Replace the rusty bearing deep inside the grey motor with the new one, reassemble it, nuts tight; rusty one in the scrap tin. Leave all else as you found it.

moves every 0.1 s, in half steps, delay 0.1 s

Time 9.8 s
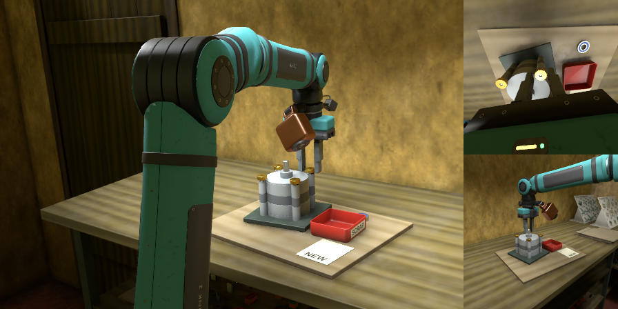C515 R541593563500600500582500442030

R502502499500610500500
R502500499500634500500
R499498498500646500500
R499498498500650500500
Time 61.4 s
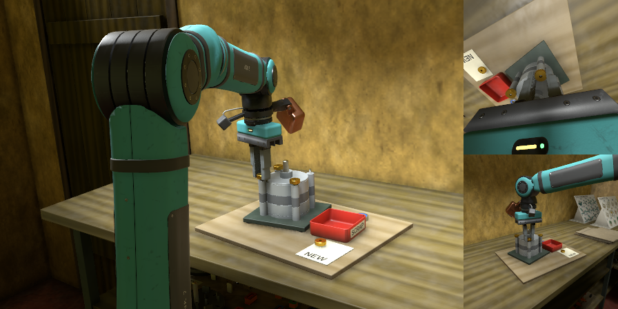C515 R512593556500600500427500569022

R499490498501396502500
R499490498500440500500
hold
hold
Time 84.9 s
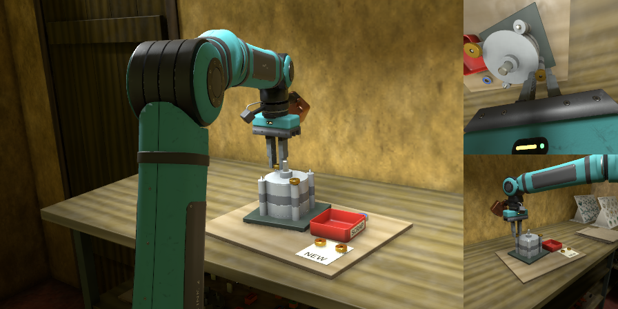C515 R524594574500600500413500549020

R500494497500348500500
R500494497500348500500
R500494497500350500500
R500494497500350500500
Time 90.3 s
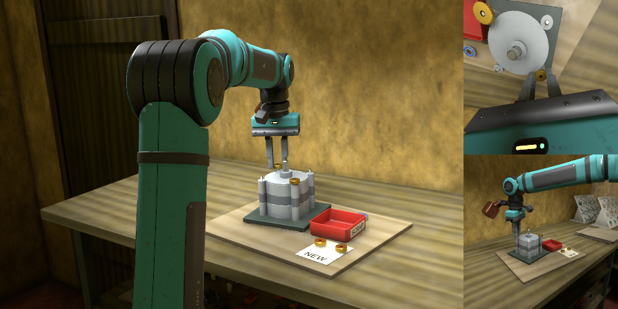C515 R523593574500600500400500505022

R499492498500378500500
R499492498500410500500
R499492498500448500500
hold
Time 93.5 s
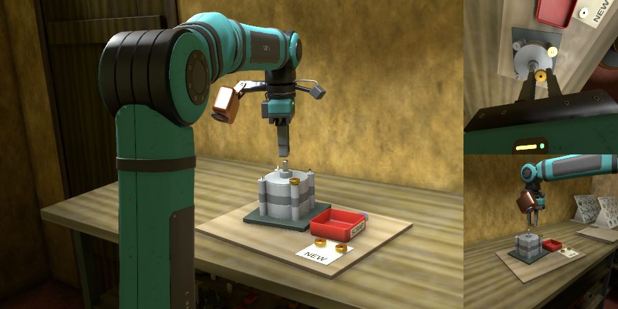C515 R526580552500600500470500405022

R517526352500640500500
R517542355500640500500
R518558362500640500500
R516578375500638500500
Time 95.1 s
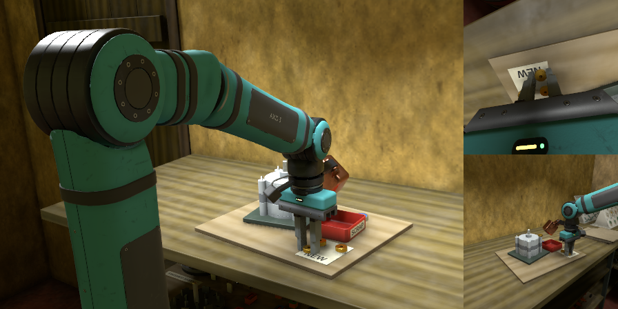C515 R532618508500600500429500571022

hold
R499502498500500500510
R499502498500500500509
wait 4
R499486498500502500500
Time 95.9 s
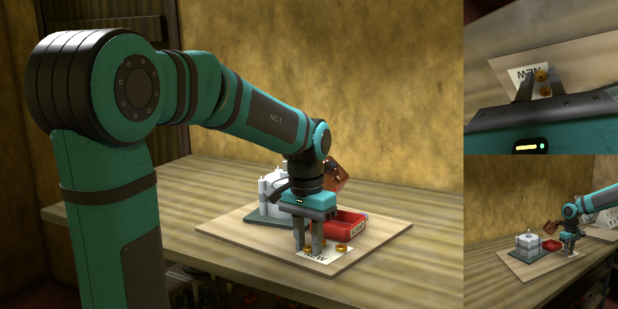C515 R532619508500600500429500571031

R499466498500506500500
R500440500500530500500
R500416506500566500500
R499400514502602499500
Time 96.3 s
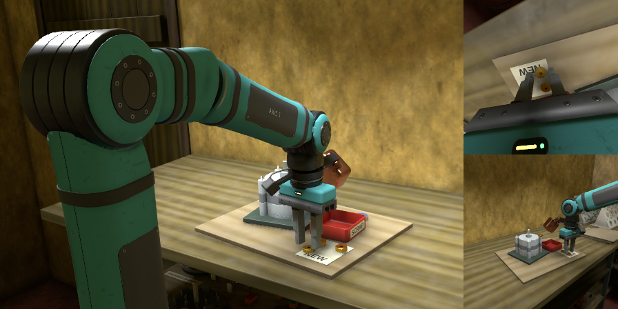C515 R532612508500600500440500580031

R498394523500622500500
R496396535500630500500
R496402551500634500500
R494414566498634501500
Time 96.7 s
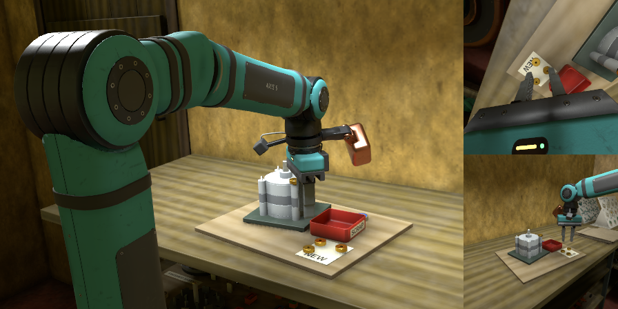C515 R532596513500600501504499600031

R493428580498634501500
R494446593498634501500
R493462602500634500500
R493478604500634500500
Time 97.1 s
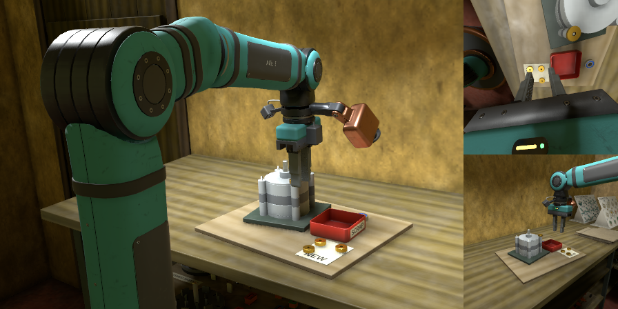C515 R531586527500600500571500571031

R493492604500634500500
R492506592500636500500
R494516569500636500500
R497518542501612502500
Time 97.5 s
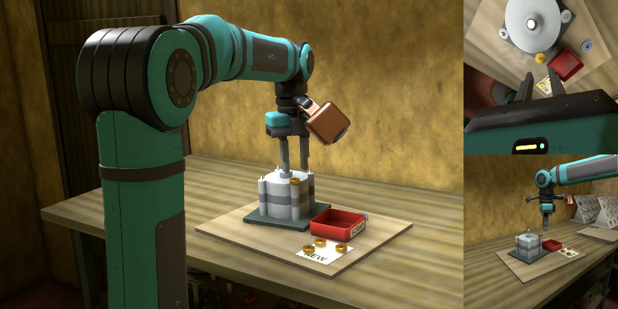C515 R530586542501600500600499504031

R499516520501572502500
hold
hold
hold
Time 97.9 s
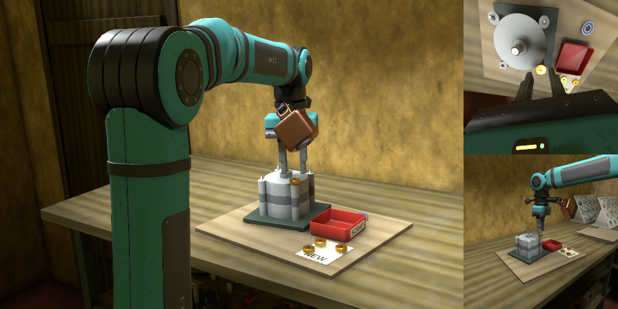C515 R530588545500600500596500473031

hold
R499498498500500500500
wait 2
R500508497
R502516499
R502522499
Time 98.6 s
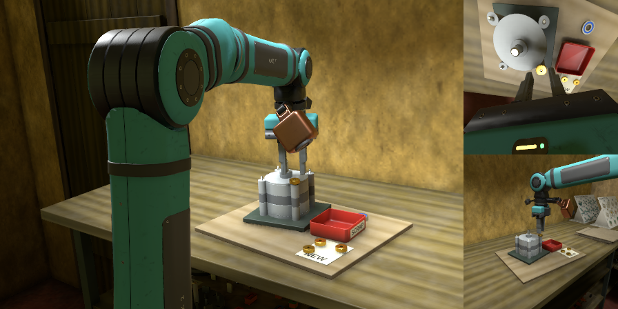C515 R530590545500600500596500473031

R500522500
R499520498
R499518498
hold
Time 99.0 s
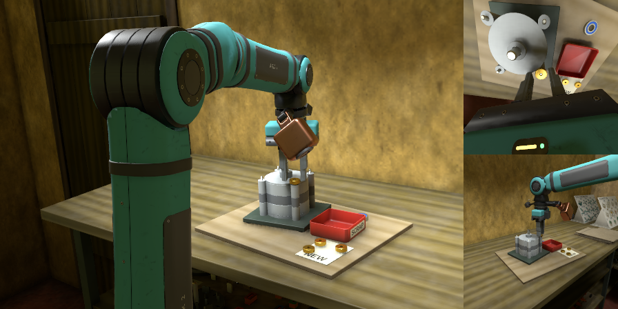C515 R530593545500600500596500473031

hold
R500500497
hold
hold
R499498498500486500469
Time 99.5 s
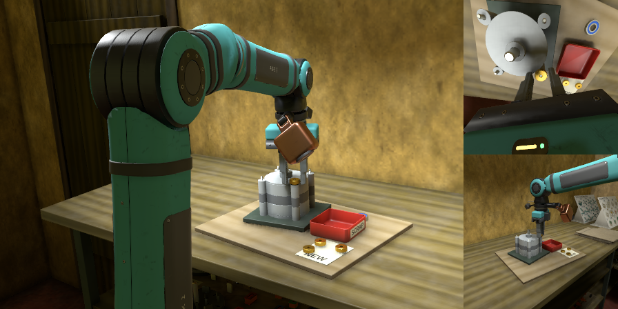C515 R530594545500600500596500473031

R499496498500466500500
R499496498500426500500
R499496498500390500500
R499496498500364500500
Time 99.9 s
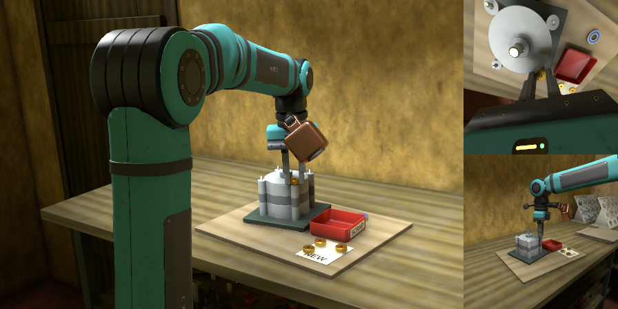C515 R530594545500600500600500496020

R499496498500354500500
R499496498500350500500
R499496498500348500500
R499496498500348500500
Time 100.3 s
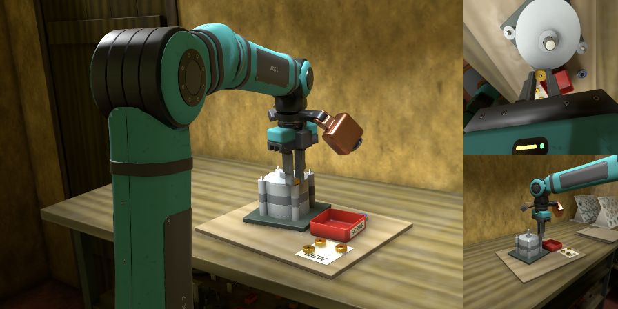C515 R530594545500600500566500575020

R496496498501348502500
R496494498501348502500
R497494497501348502500
R497494497501348502500
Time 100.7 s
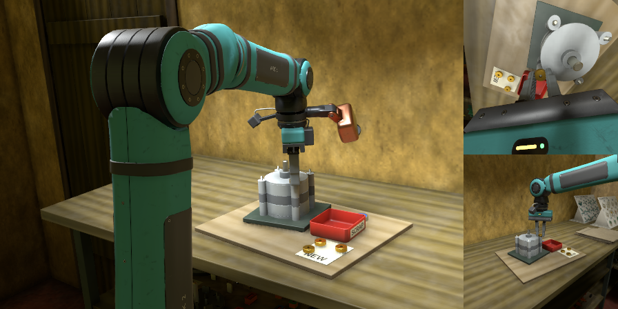C515 R530594545500600500488500599020

R497494497500348500500
R497494497500346500500
R497494497500346500500
R496494495498348501500
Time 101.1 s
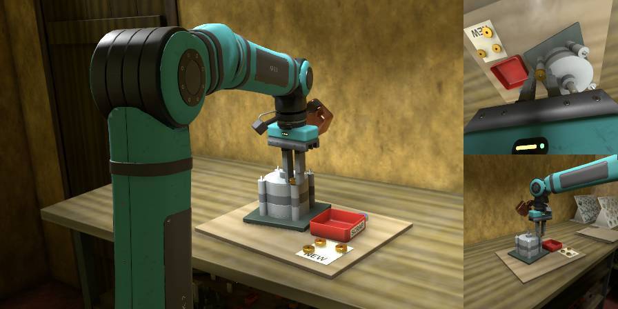C515 R530594545501600500425500566020

R496494495498348501500
R497494497498348501500
R499494496498348501500
R499492496498348501500
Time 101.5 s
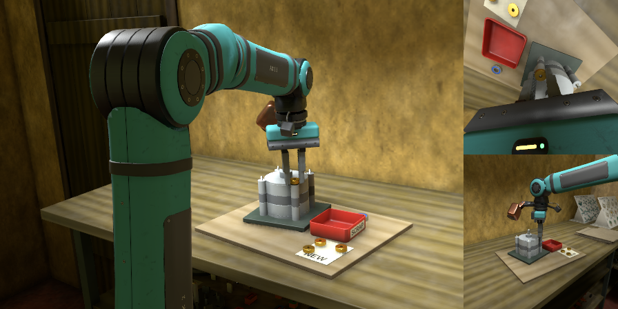C515 R530594546500600501402500478020

R499492496500348500500
R499492496500348500500
R499492496499348498500
R499492496499346498500
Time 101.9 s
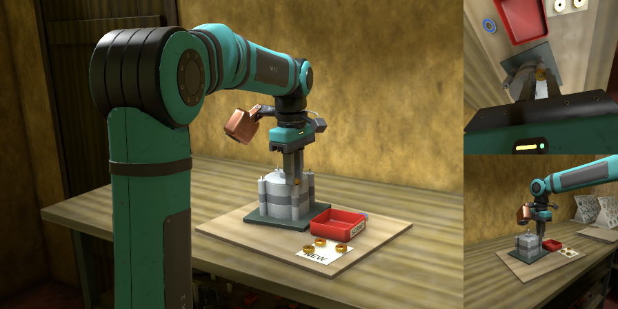C515 R530594545500600501442500419020

R499492496499346498500
R500492497499348498500
R500492497499348498500
R500492497500348500500
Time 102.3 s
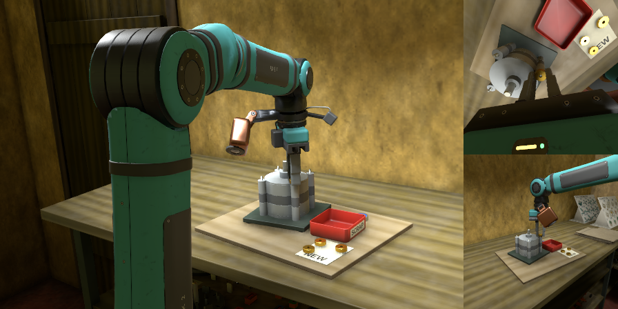C515 R530594545500600500532500405020

R500490497500356500500
R500490497500394500500
hold
hold
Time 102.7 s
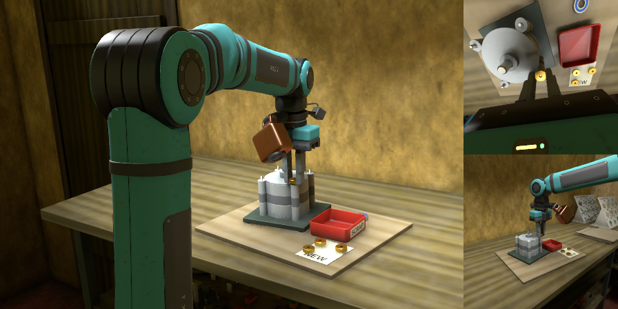C515 R530594545499600500583501444020

hold
hold
hold
R499494498500514500510
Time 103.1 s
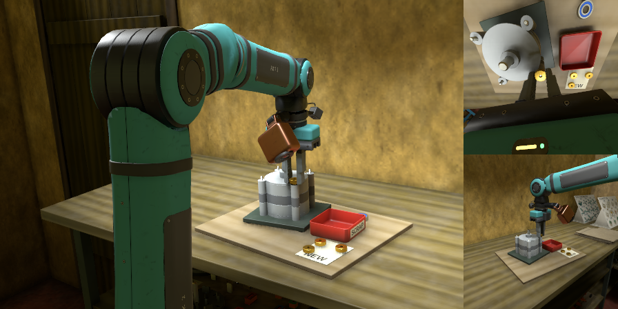C515 R530594545499600500584501446020

R499496498499536498509
R499498498499574498500
R500504500500608500500
R500502497500634500500
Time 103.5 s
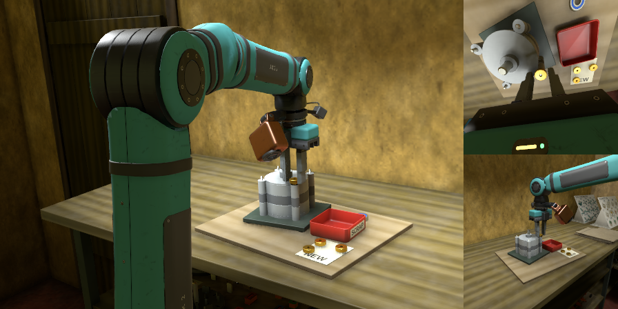C515 R530594545500600500563500422029

R500500497500646500500
R500498497500650500500
R499498498500652500500
R499498498502652499500
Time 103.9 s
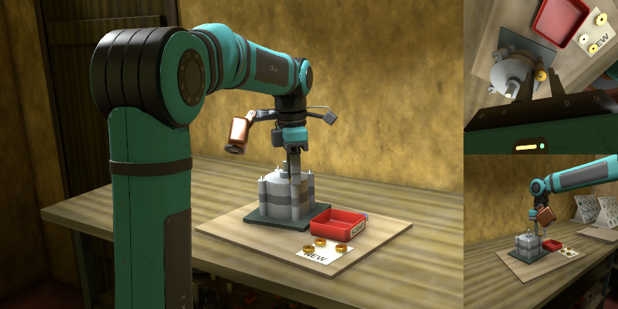C515 R530594545500600499487499401029

R499498498502652499500
R500498497503650500500
R500496497503650500500
R500496497501650502500
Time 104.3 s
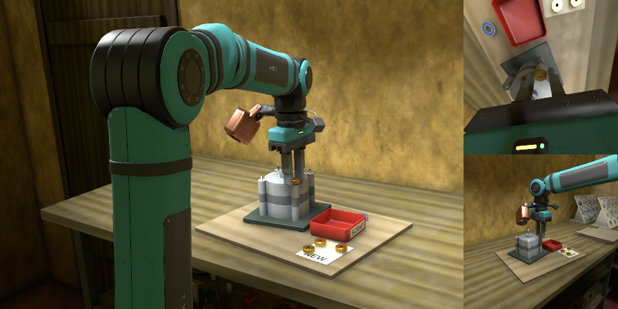C515 R530594545500600500424500435029

R499496498500652500500
R499498498500652500500
R499498498500652500500
R500498497502652499500
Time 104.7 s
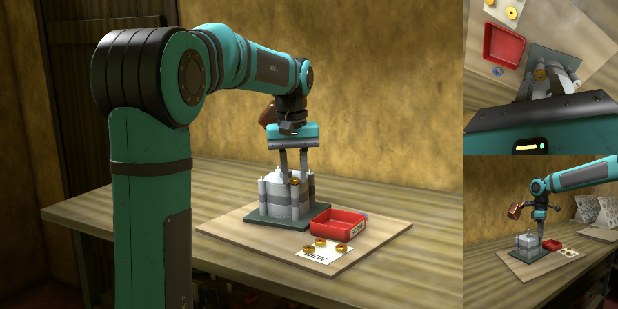C515 R530594545499600500403500523029

R500498497502652499500
R499498498499652498500
R499498498500650500500
R499498498500650500500
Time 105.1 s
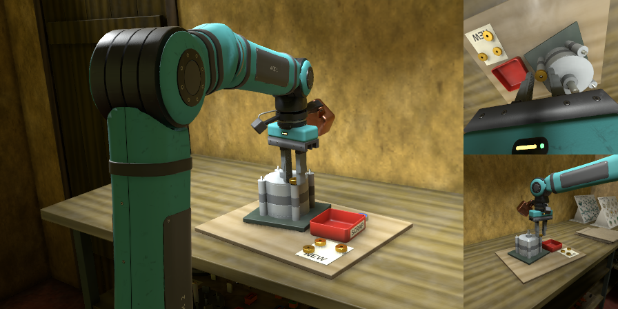C515 R530594545500600500452500588029

R500498497500650500500
R500498497499652498500
R500498500499652498500
R500498500500652500500
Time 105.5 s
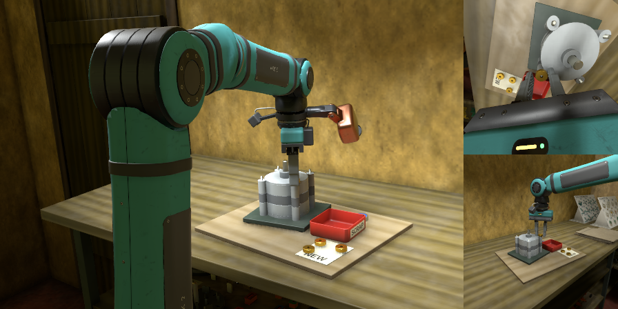C515 R530594545500600500533500594029

R499496498500652500500
R499496498500652500500
R499498498498650501500
R499498498498650501500
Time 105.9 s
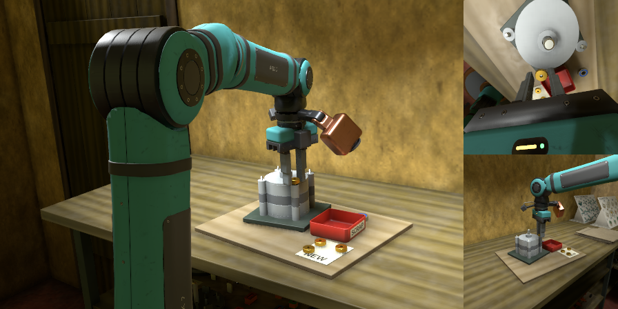C515 R530594545500600500592500538029

R500498497498644501500
R500498497500606500500
hold
hold
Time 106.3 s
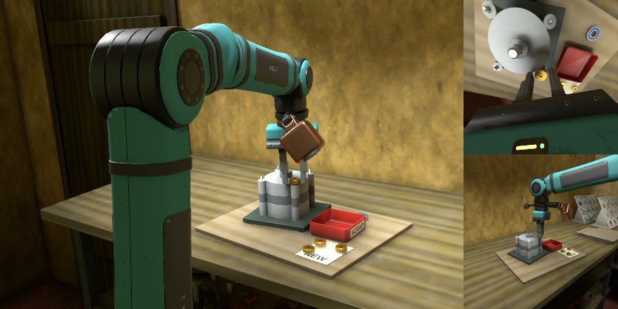C515 R530594545500600500597500475029

hold
hold
hold
R499496498500486500471
R499496498500464500500
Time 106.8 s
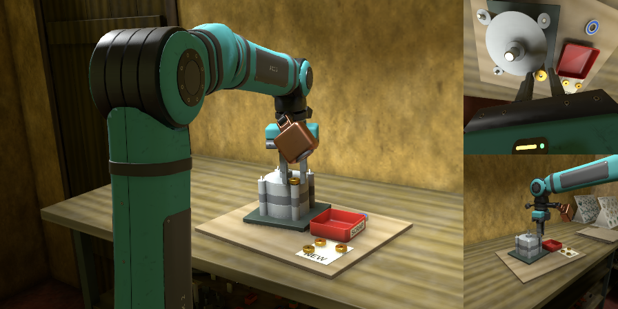C515 R530594545500600500596500473029

R499496498500426500500
R499496498500390500500
R499496498500366500500
R499496498500354500500
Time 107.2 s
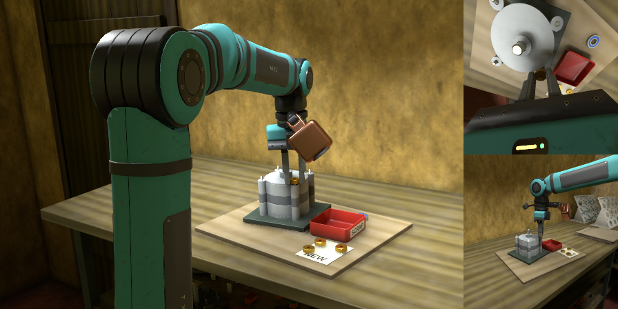C515 R530594545500600500599500514022

R499496498500350500500
R499496498500348500500
R497496500500348500500
R496496498500348500500
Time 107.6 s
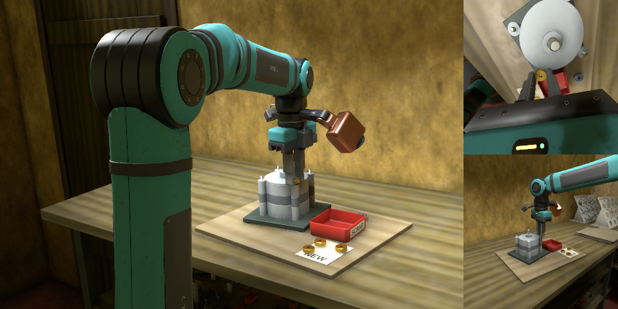C515 R530594545500600500558500582022

R496494498500348500500
R497494497500346500500
R497494497500346500500
R497494497500348500500
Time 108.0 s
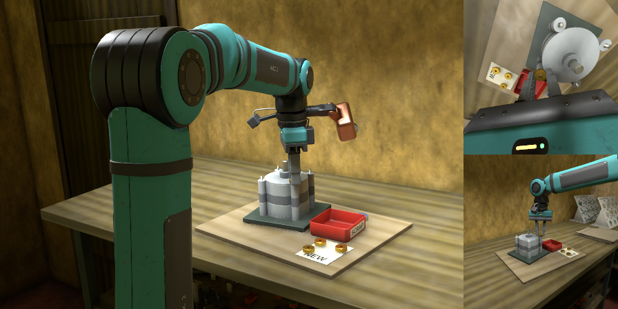C515 R530594545500600500478500597022

R497494497500348500500
R496494495500348500500
R496494495500348500500
R496494495500348500500
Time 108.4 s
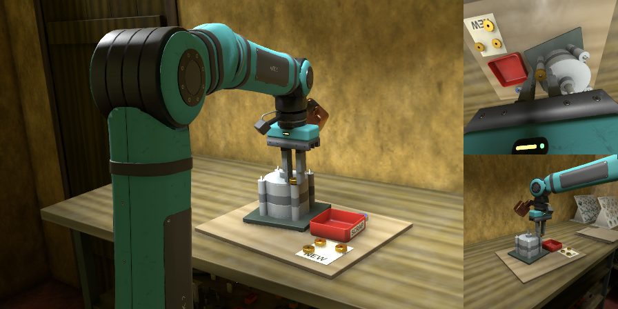C515 R530594546500600501413500549022

R498494494500348500500
R499494496498346501500
R499492496499346498500
R499492496499348498500
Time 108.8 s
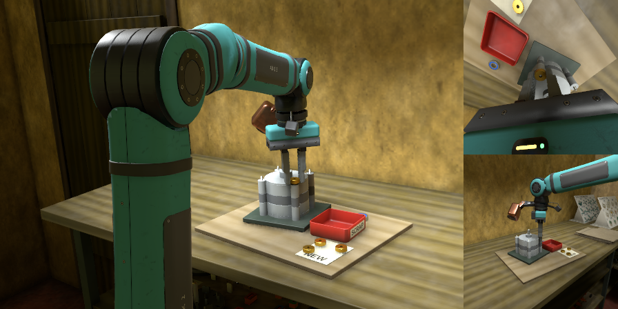C515 R530594546500600501405500468022

R499492496499348498500
R499492496499348498500
R499492496499348498500
R500492497500348500500
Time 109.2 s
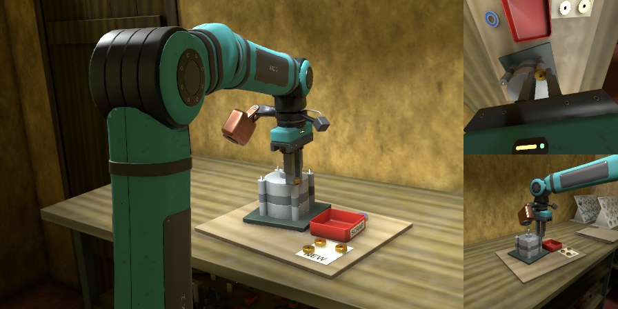C515 R530594545500600501451501413022

R500492497500348500500
R500492497499348498500
R500492497499348498500
R500492497499356498500
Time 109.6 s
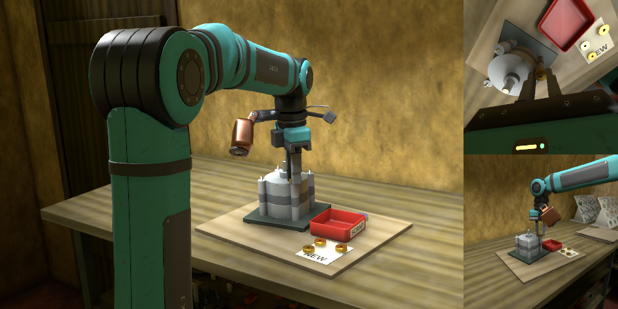C515 R530594545500600501542501409022

R500492497499394498500
hold
hold
R499492498500492500500
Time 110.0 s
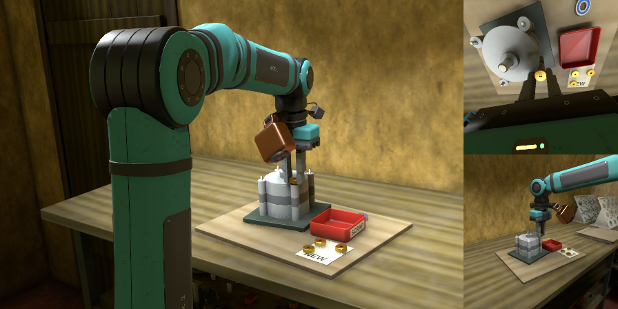C515 R530594545500600500583500445022

hold
hold
hold
R499494498500516500510
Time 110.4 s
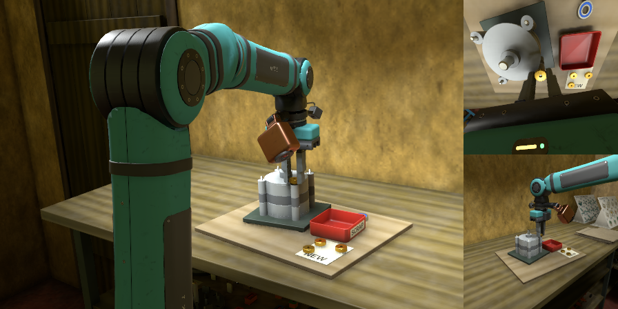C515 R530594545500600500584500446022

R499496498500536500508
R499496498500574500500
R502502499500608500500
R502502499500634500500
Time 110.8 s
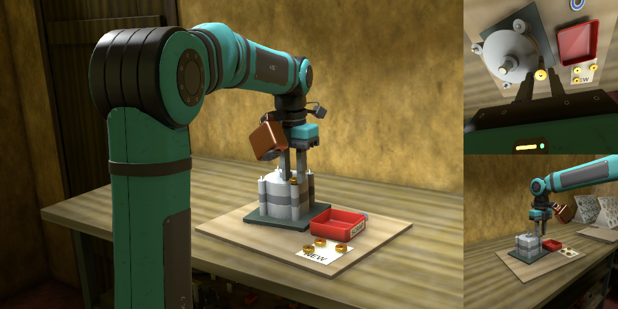C515 R530593545500600500563500422030

R500500497500646500500
R500498497500650500500
R499498498500652500500
R499498498501652502500
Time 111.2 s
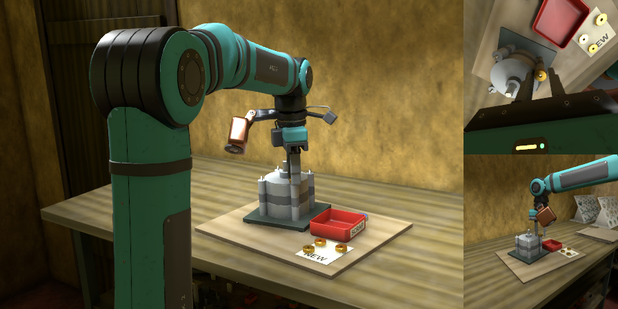C515 R530594545500600500487500401030

R499498498501652502500
R500498497502650499500
R500496497502650499500
R500496497502650499500
